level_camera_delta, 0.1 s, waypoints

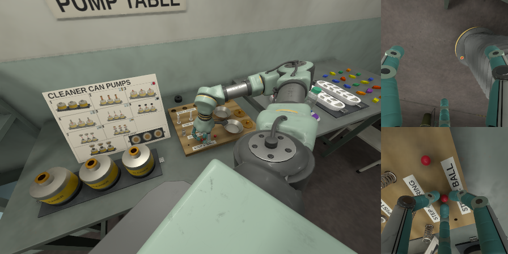R 60 548 417, 0 100 0, -53 0 -85, 20, tips 0 -18 147, 15 9 147, -15 9 147. L -458 380 -196, 0 100 0, 35 0 94, 142, tips 0 82 147, 71 -41 147, -71 -41 147. Base. Head -50 48. Camera 568, 0 74 67, 100 0 0

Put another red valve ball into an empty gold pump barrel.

R500506500501500500480t500505500i495497500m505497500 L500500500500501500500 B499500500 E501500
